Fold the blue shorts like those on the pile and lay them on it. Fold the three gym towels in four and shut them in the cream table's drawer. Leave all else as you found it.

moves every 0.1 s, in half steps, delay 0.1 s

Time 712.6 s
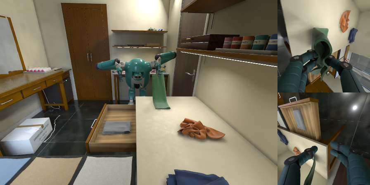C521 R455593601526579445499557582032t500475645i512524646m488524646e375568665 L554571570496572431501431428000t500504645i512488644m488491648e611528661

L484428504512500500500
L482438510510500500500
L480438514508500500500e476488487
L480438514508500500500
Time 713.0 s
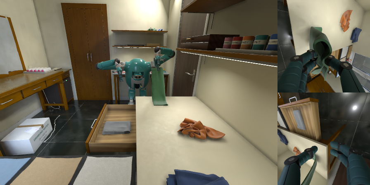C521 R455593601526579445499557582032t500475645i512524646m488524646e375568665 L551555571496578438501438421000t500504645i512487644m488491648e606524659

L482440512510500500500
L480442514508500500500e466486485
L480450516506500500500e470490487
L484464514506498498500
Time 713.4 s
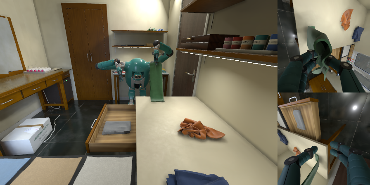C521 R455593601526579445499557582032t500475645i512524646m488524646e375568665 L546542575495582443501443418000t500504645i512487644m488491648e599522656

L484466516504498498500
L482468516504500500500
L482468516504500500500
L484468516504500500500
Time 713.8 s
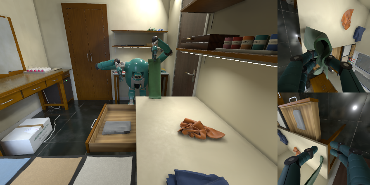C521 R455593601526579445499557582032t500475645i512524646m488524646e375568665 L542534578496585447501447415000t500504645i512487644m488491648e594519655

L484468516504500500500
L484470516504500500500
L490482508
L496494502502500500500
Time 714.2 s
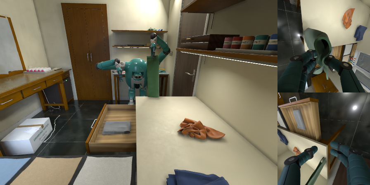C521 R455593601526579445499557582032t500475645i512524646m488524646e375568665 L539528582496586449501449414000t500504645i512487644m488491648e589515655

L500500500
hold
hold
hold
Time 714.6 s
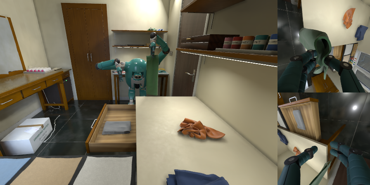C521 R455593601526579445499557582032t500475645i512524646m488524646e375568665 L538527582496587450501450413000t500504645i512487644m488491648e588515655

hold
hold
hold
hold
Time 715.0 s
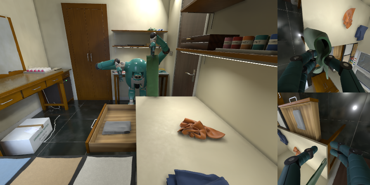C521 R455593601526579445499557582032t500475645i512524646m488524646e375568665 L538527582496587450501450413000t500504645i512487644m488491648e588515655

hold
hold
hold
hold
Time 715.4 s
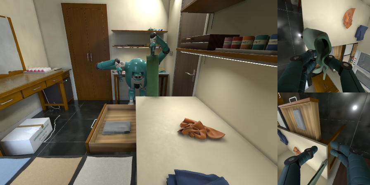C521 R455593601526579445499557582032t500475645i512524646m488524646e375568665 L538527582496587450501450413000t500504645i512487644m488491648e588515655

hold
hold
hold
hold
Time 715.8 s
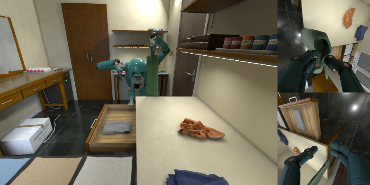C521 R455593601526579445499557582032t500475645i512524646m488524646e375568665 L538527582496587450501450413000t500504645i512487644m488491648e588515655

hold
hold
hold
hold
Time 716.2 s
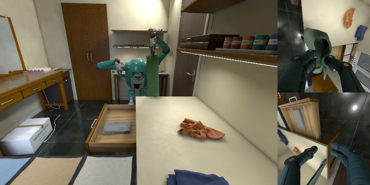C521 R455593601526579445499557582032t500475645i512524646m488524646e375568665 L538527582496587450501450413000t500504645i512487644m488491648e588515655

hold
hold
hold
hold
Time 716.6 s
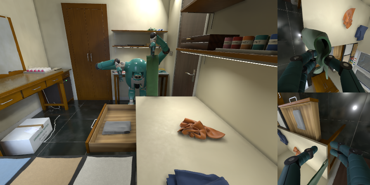C521 R455593601526579445499557582032t500475645i512524646m488524646e375568665 L538527582496587450501450413000t500504645i512487644m488491648e588515655

hold
hold
hold
hold
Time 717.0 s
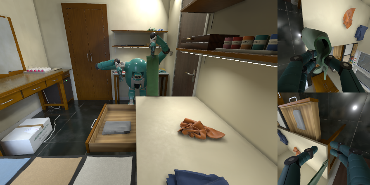C521 R455593601526579445499557582032t500475645i512524646m488524646e375568665 L538527582496587450501450413000t500504645i512487644m488491648e588515655

hold
hold
hold
hold
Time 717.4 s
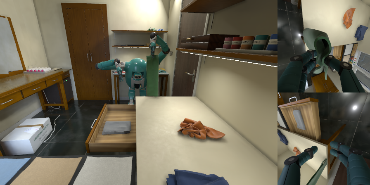C521 R455593601526579445499557582032t500475645i512524646m488524646e375568665 L538527582496587450501450413000t500504645i512487644m488491648e588515655

hold
hold
hold
hold
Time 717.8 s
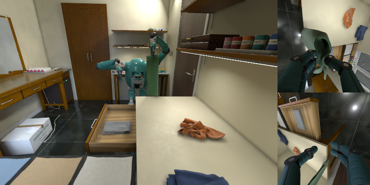C521 R455593601526579445499557582032t500475645i512524646m488524646e375568665 L538527582496587450501450413000t500504645i512487644m488491648e588515655

hold
hold
hold
hold
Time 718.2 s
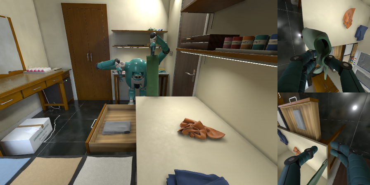C521 R455593601526579445499557582032t500475645i512524646m488524646e375568665 L538527582496587450501450413000t500504645i512487644m488491648e588515655

hold
hold
hold
hold
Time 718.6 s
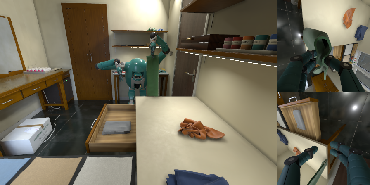C521 R455593601526579445499557582032t500475645i512524646m488524646e375568665 L538527582496587450501450413000t500504645i512487644m488491648e588515655

hold
hold
hold
hold
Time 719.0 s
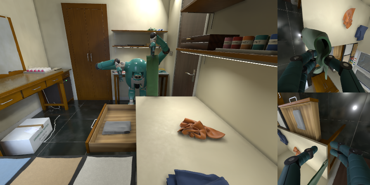C521 R455593601526579445499557582032t500475645i512524646m488524646e375568665 L538527582496587450501450413000t500504645i512487644m488491648e588515655

L498500502
R498500502 L496500504
R494498504 L490500506
R490498506 L486500508
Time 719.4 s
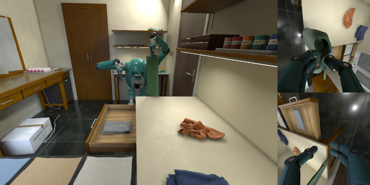C521 R455593601526579445499557582032t500475645i512524646m488524646e375568665 L538527583496587450501450413000t500504645i512487644m488491648e588515655

R488498506 L482500512502500502500
R486496508502500500500 L478500514
R484496510 L472502515
R482496510 L468502519502500500500e488490504
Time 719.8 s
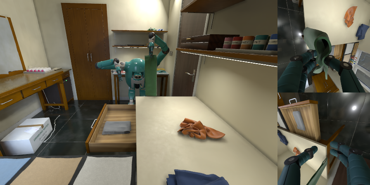C521 R452592603526580446499557582032t500475645i512524646m488524646e373566668 L533527585495587451502451413000t500504645i512487644m488491648e587514655

R480496512502500500500 L466502521504500502500e486488504
R476494513 L462502523
R476494515502500500500 L457502525504500502500
R474494515 L455500527
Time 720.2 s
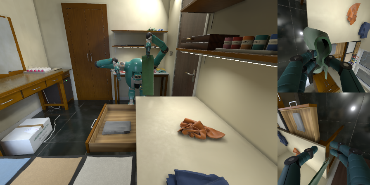C521 R447591605526580446499556583032t500475645i512524646m488524646e370562674 L525528590494588453502453412000t500504645i512487644m488490648e584512655

R472494515502500500500 L453502527504500502500
R472494517504500500500 L451504529504500502500
R472494517 L451502529504500502500
R470492517502500500500 L451502531504500502500e474488505
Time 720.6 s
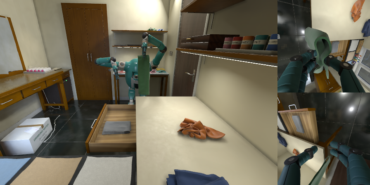C521 R441590609526581448499554584032t500475645i512524646m488524646e368556684 L515529597493589455503455411000t500503645i512487644m488490648e579511655

R470492517 L449502531504500504500
R470492517502500498500 L449502531
R472494517504500498500 L449502529504500502500m500528485e468506487
R470494515 L451502529504500502500t500473482
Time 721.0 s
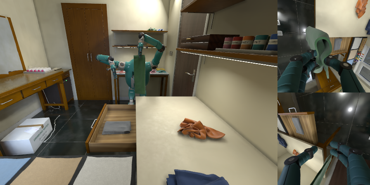C521 R435589613526582449499553585032t500475645i512524646m488524646e369544696 L504529604491590457503457410000t500503645i512487644m488490648e573509655

R472494515502500500500 L453504527504500502500
R474494515 L455502527
R476494515502498500500 L457502527502500502500
R476494513 L459502525
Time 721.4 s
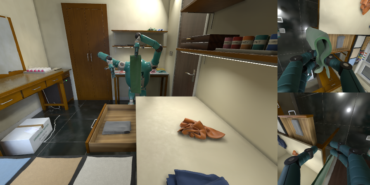C521 R429587616526583450499552585032t500475645i512524646m488524646e371535706 L494530610490591459504460409000t500503645i512487644m488490648e565509654

R478494512502500500500 L464502521504502502500
R480496512 L468502519
R484498510502500500500 L472502515502500502500
R486496510502500500500 L476500515e482494508
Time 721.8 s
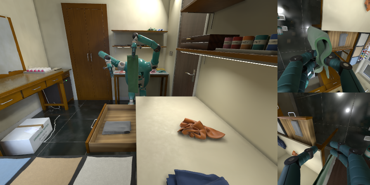C521 R424586619527583451499551586032t500475645i512524646m488524646e373532713 L486530615489592461504462408000t500503645i512487645m488490648e560509654

R488496508 L480500512502500502500e486494508
R490498506 L484500510i500515493
R494500502 L490500506
R498500502 L494500504
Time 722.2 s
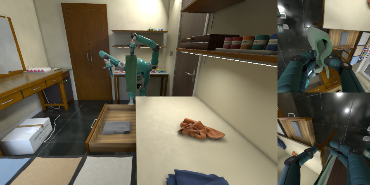C521 R422586620527583452499550586032t500475645i512524646m488524646e374531716 L482531617488592462504463407000t500503645i512487644m488490648e556508655

hold
hold
R498500500
hold
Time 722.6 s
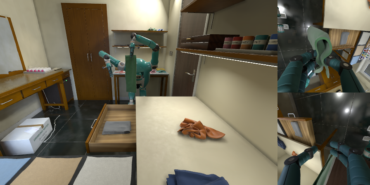C521 R422586621527583452499550586032t500475645i512524646m488524646e374531716 L482531618488592462504463407000t500503645i512487644m488490648e555508655

R500500500
hold
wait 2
B501498501
B501495502
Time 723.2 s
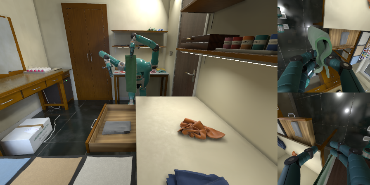C521 R422586621527583452499550586032t500475645i512524646m488524646e374531716 L482531617488592462504463407000t500503645i512487644m488490648e556508655

B501493503
B502490504
B503488506
B503485507
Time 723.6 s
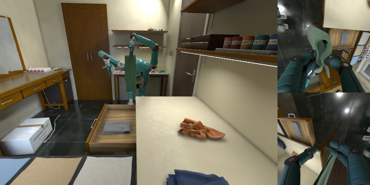C521 R420586619527583452498550586032t500475645i512524646m488524646e371531715 L480531617488592462505462407000t500503645i512487644m488490648e553508655

B504483508
B504481508
B505479509
B505477510
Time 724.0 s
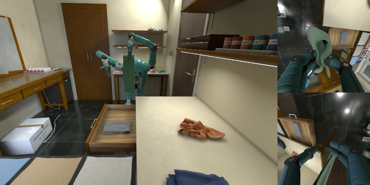C521 R415586616528583453496550586032t500475645i512524646m488524646e365531710 L475531614489592462507462408000t500503645i512487644m488490648e548508655

B505474512
B506472513
R498500500 B507471513
B507470514
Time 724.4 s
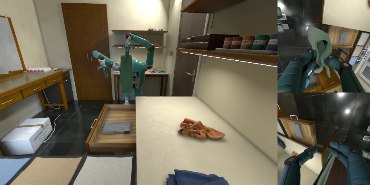C521 R409586611529583453493550586032t500475645i512524646m488524646e354531702 L470531612490592462510463408000t500503645i512487644m488490648e540508654

B507468514
B507466515
B508465516
B508464516
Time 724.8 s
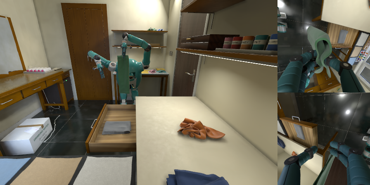C521 R401586604531584455490550586032t500475645i512524646m488524646e342531693 L461531607492592461514463408000t500503645i512487644m488490648e529508652

B508463517
B509462517
B509462517
B509461517
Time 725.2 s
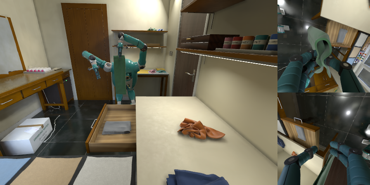C521 R390586594534583457485550585032t500475645i512524646m488524646e328531680 L450531600494592461519462409000t500503645i512487644m488490648e517508649

B509461518
B509460518
B509460518
B509460518
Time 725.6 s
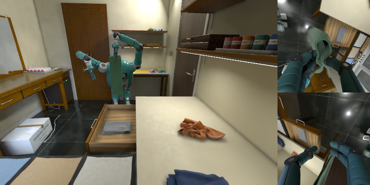C521 R381586583536584459480550584032t500475645i512524646m488524646e314531667 L440531593496592461524462410000t500503645i512487644m488490648e504508646

B509461518
B508461518
B508462517
B508462517
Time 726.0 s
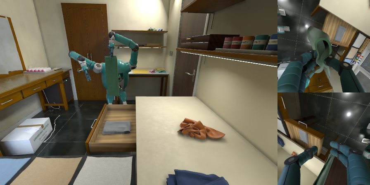C521 R372586573538584461476550583032t500475645i512524646m488524646e300531652 L431531586498592460529463412000t500503645i512487644m488490648e492508642

B509463517
B508464516
B508466515
B507467515
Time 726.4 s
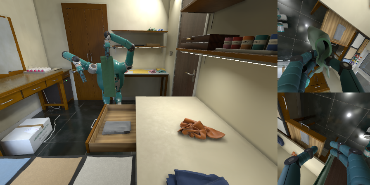C521 R364586562540584463472550582032t500475645i512524646m488524646e289531638 L422531578500592460533463413000t500503645i512487644m488490648e480508637

B507468514
B507470513
B506472513
B506474512
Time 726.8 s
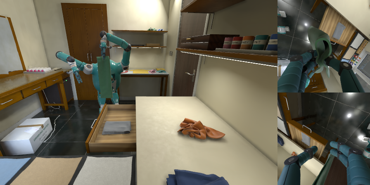C521 R357586553542583464468550580032t500475645i512524646m488524646e279531625 L414531571502592460537462415000t500503645i512487644m488490648e470508633

B505475511
B505477510
B504480510
B504482508
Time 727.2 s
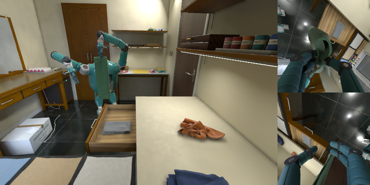C521 R353586546543583466466550579032t500475645i512524646m488524646e272531615 L410531566503592460539463416000t500503645i512488644m488490648e463508629

B504484507
B503486506
B502489505
B502492504
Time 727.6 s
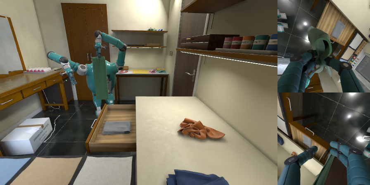C521 R350586540544583467464550578032t500475645i512524646m488524646e267531608 L406531562504592461542463417000t500503645i512488644m488490648e458508627

B501494503
B501497502
B500498501
B501498501
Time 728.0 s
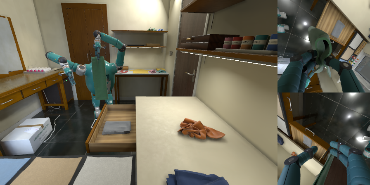C521 R349586538544583467463550578032t500475645i512524646m488524646e266531606 L405531561505592461542463418000t500503645i512488644m488490648e456508626

B501496503
B502493506
B503489508
B505486510
